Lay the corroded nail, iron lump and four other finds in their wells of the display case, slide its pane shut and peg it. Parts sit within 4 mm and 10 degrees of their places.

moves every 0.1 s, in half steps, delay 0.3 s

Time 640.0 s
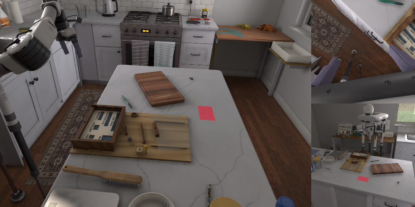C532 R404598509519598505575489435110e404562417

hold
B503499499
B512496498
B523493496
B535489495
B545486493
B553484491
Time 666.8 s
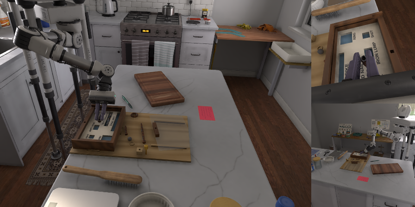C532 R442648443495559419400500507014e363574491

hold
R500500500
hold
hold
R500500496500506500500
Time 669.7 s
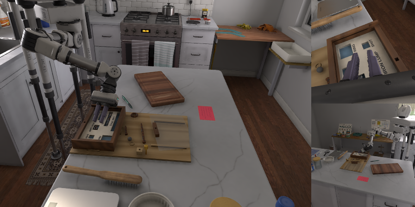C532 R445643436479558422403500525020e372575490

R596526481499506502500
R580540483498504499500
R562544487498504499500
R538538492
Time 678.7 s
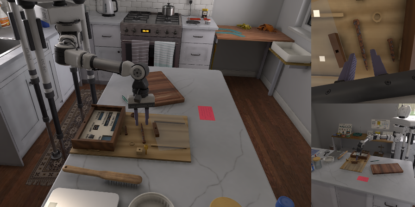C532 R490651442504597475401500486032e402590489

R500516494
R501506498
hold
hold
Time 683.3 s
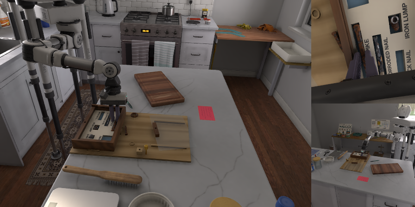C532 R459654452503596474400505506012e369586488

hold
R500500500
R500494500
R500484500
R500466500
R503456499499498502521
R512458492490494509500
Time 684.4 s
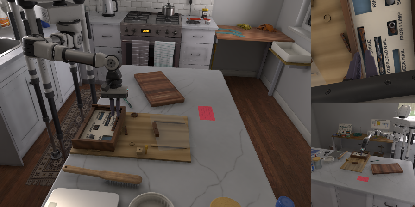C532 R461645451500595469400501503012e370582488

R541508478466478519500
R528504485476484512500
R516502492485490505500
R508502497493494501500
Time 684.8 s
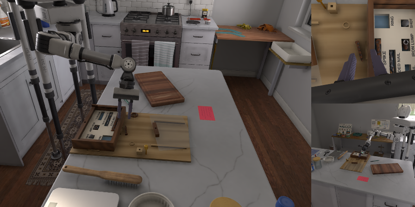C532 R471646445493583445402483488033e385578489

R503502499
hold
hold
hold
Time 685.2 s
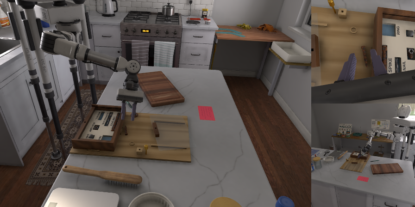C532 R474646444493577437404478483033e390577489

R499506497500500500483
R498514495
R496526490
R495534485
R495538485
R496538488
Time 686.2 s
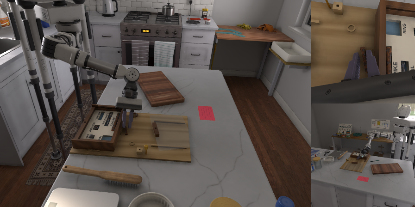C532 R473655440493577436404478483016e390582488

R500500500499502502485
hold
R500500500500500500500
hold
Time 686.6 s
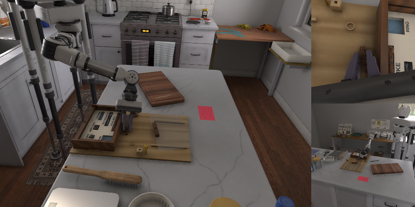C532 R473657440493577436404478483016e390584488

hold
hold
hold
hold
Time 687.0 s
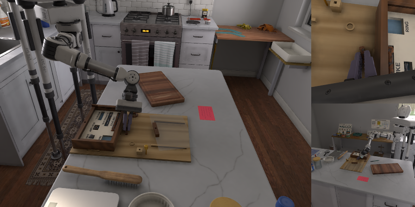C532 R473657440493577436404477484007e391584488

R500492500
R500482500
R500464500
R500450500
R495438502
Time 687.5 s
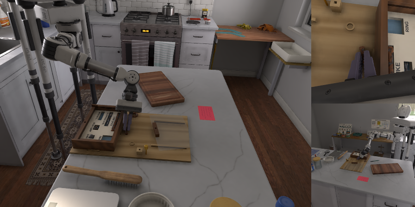C532 R473657440493577436404477483007e391583488

R489436506501502498500
R476450516500506496500
R458470528501510492500
R435498542503514488500
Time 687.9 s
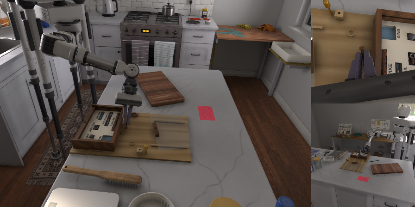C532 R473647440493577436404477483007e389578489

R420518553502518484500
R414528557501520483500
R416530556502520484500
R428528548502516486500
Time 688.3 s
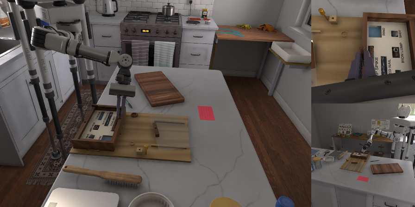C532 R464640446493578437402484490007e379573490

R443522539501514487500
R461516525501510492500
R477510514
R489504506501502498500
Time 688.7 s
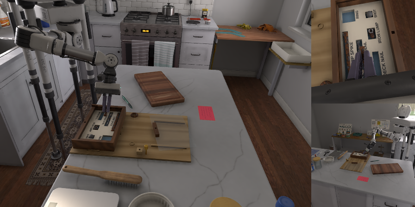C532 R447646457495579438400496503007e362573492

R497502503
hold
hold
hold
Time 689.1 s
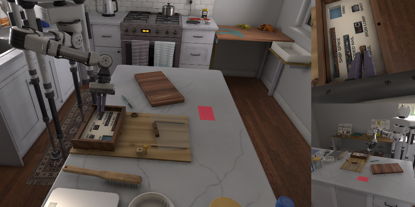C532 R441648461495579439400500508007e356574493

R500514494497500501500
R502526490
R503526493
R501516498500500500510
R497506501500500500506
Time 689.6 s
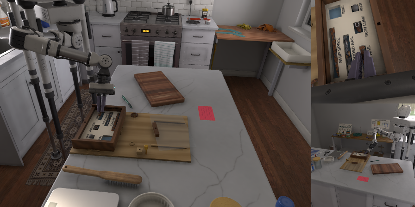C532 R441649461495579439400500508007e357575492

hold
R500500500
hold
hold
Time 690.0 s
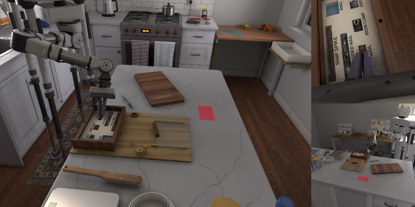C532 R441653460495578438400500508007e358577492

hold
hold
hold
hold
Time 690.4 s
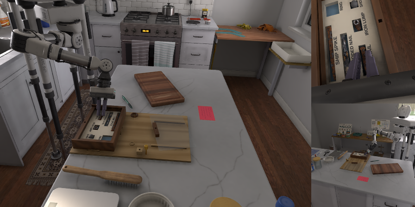C532 R441653460495578438400500508013e358577492

R507492503
R517482507496500500500
R532468511491500501500
R548458520489500500537
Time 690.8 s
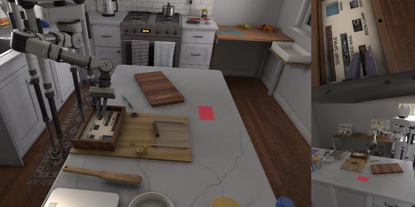C532 R441653460495578438400500508013e358577492

R567454527487500501500e575474496
R584456533482500501500
R594470534480500502500
R596490535480500502500
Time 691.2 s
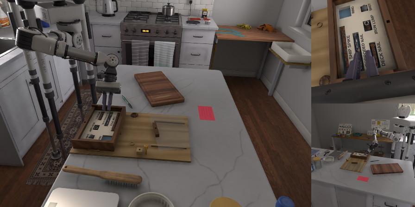C532 R449646463495574433400500508013e364574491

R588512534480500501500
R575526529483500499500
R550530521489500500500
R528522511494500500500
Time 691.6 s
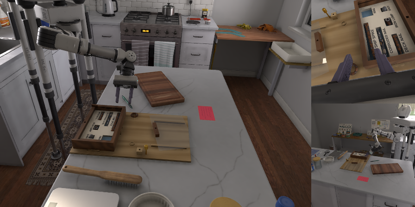C532 R469641471494564423400499508050e387572490

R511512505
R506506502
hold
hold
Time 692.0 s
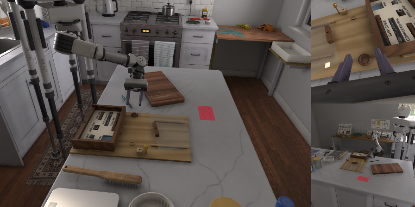C532 R479646475493558419400500508050e403578492

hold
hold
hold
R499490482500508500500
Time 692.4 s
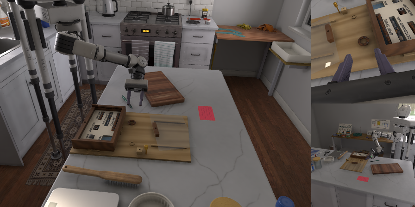C532 R479646475494558419400500508050e404578492

R497482460500518500500
R496490442500526500500
R494500435500530500500
R496506446500526500500
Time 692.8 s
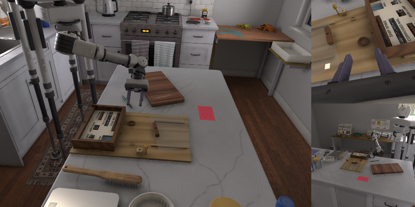C532 R479645472490558419401500512050e404578492

R499506467500516500500
R498504484
R498502495500502500500
hold
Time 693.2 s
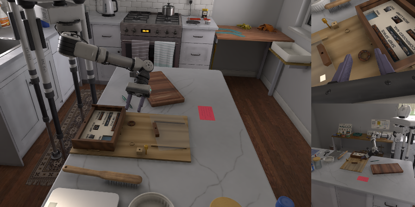C532 R478645460475558422405500531050e407581492

hold
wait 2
Re499510497
R503498499e495536491
Re486552488
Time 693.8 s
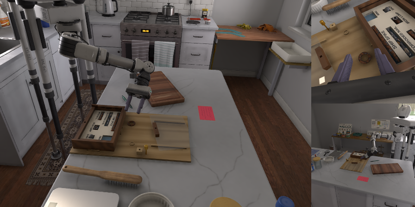C532 R478645459474558423405500533050e407582492

R499500497498500499500e488564488
R499498497e489566491
Re493552495
hold
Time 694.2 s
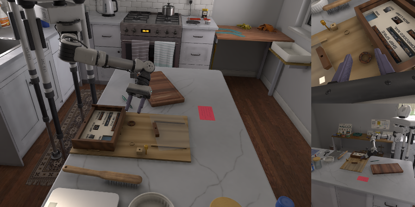C532 R478645459473558423405500532050e406588491

hold
hold
hold
R499506497500500500496
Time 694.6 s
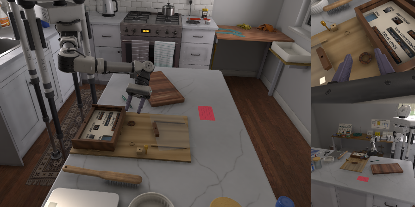C532 R478645459473558423405500532050e404598489

R499514493e502492501
R495528485e500490500
R495540481e502490501
R493546480e504486502
R496544483e507484503
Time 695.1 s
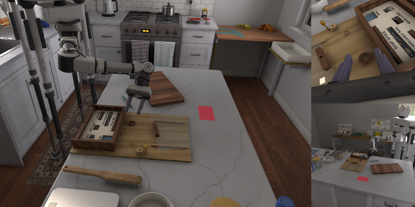C532 R478647458473557423405500533050e404598489

R498530488e507486503
R500516496e506492502
R500506500e504494502
hold
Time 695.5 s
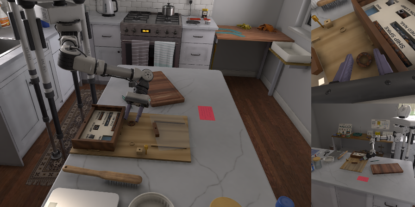C532 R476655454473557422405500533046e405595490

hold
R500500500500502500460
R500500500500502500460
R500500500500500500460
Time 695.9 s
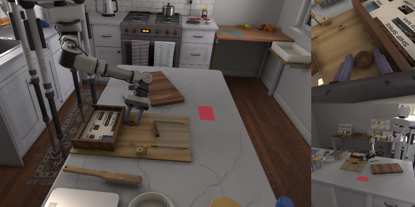C532 R476658453474557422405500533046e406594490

R500500500500500500460
R498500499500500500490
R500500500500500500490
R500500500500500500490
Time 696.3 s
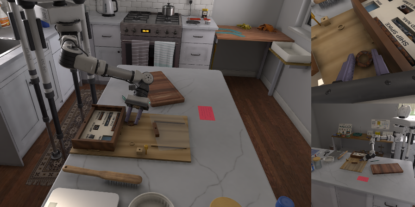C532 R476658453473557423406500533037e406594490

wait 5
R500492500
R500480500
R500464500
R498448499500498500500
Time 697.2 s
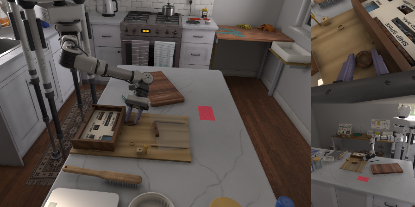C532 R476658453473557423406500533036e406594490

R496438494500494500500
R494438489500490500500
R488450478499478502500
R480466466499464502500
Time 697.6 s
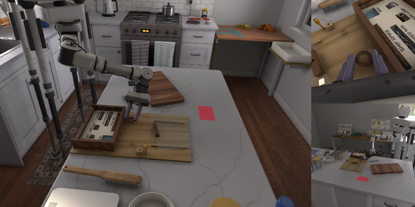C532 R476651453474557422405500533036e405590490

R473484454500452500500
R469494448501444498500
R468500448501440498500
R469500450500438500500e372484510
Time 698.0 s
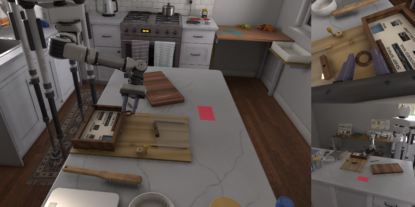C532 R474640449486557419401500517036e394581489

R468502452500438500500e382486518
R468504452501440498500e395490524
R467512454501442498500e409496525
R469516459500446500500e437492522
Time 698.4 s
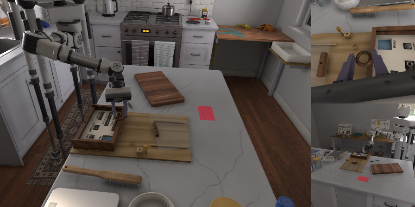C532 R467639437521558421403500474036e368577490

R478512474498464499500e466492514
R490506487499484497500
hold
hold
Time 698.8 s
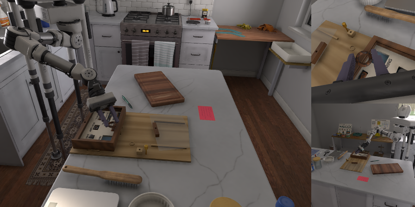C532 R460641428552558437423500437036e349575495

hold
Re496508498
R500498500e486532497
Re478556495
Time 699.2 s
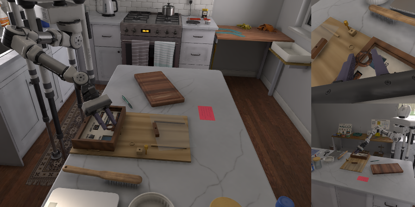C532 R458642426557557440427500431036e347575496

R501498498e476566496
R501498498e477576497
R499498497e481578499
R498498499498500499500e485580500
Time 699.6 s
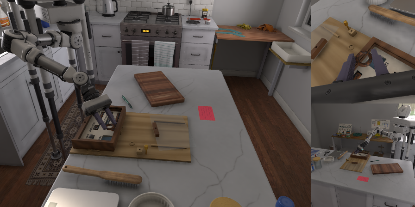C532 R458642426556557441427500431036e344584495

R500496500e492578503
Re497556503
hold
hold
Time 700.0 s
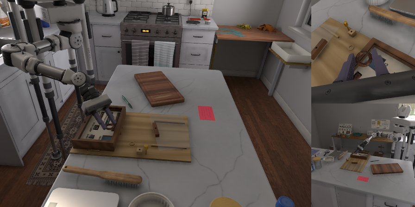C532 R458642426556557441427500431036e341597495

hold
R490516487502482501500
R481530477502466501500
R479524476500470500500
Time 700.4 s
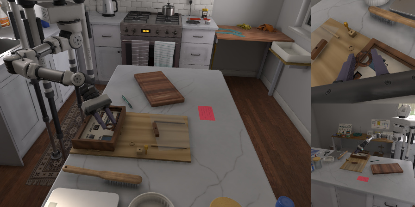C532 R458642426556557440427500431036e340604495

R486514486498482499500
R494508493
R497504497500498500500
hold
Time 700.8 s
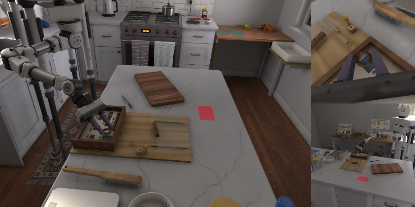C532 R456646423565558451440500420036e338599496

hold
hold
R501508498500498500500
R502518496
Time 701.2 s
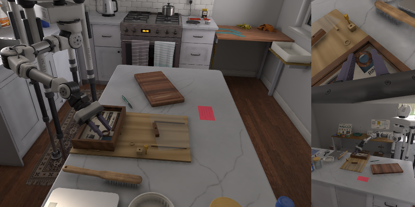C532 R455647422567558453443500418036e338599496

R503526497
R503526497498500499500
R503518499
R500510500500500500510
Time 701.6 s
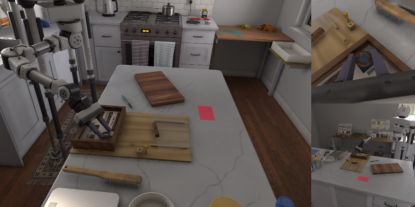C532 R455650421568558454444500417036e338600496

R500504500500500500506
hold
hold
hold
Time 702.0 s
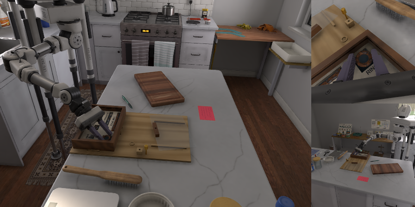C532 R455654421568557454444500417037e339603496

hold
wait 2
R500494500
R500486500
R500468500
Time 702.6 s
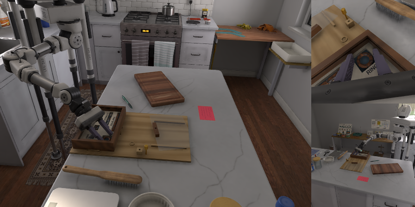C532 R455653421568557454444500417042e339603496

R503458503500502500490
R525460513502510501500e516478492
R551474523502522501500
R581490535500536500500
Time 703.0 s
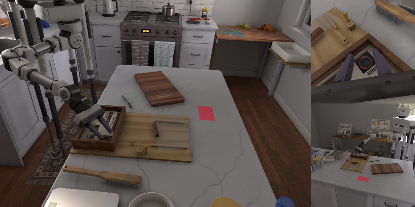C532 R455649421568557454444500417042e338601496

R597502542500546500500
R606508548500552500500e629548467
R606510548500552500500e650530473
R603510549499550497500e662518485
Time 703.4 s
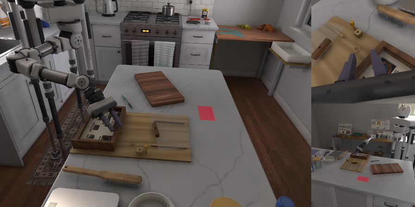C532 R468645427557558442429500430032e345602493

R597512549501548498500
R582510543500540500500e643496509
R565510536499532502500e621474515
R542504524500522500500e583480515
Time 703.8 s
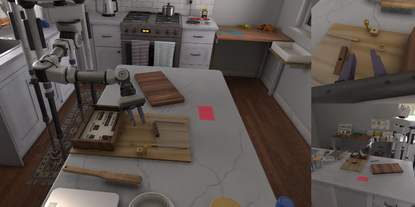C532 R490647437533557425408501460032e375609487

R524502514500512500500e547492511
R511502505502506501500
hold
R502500501
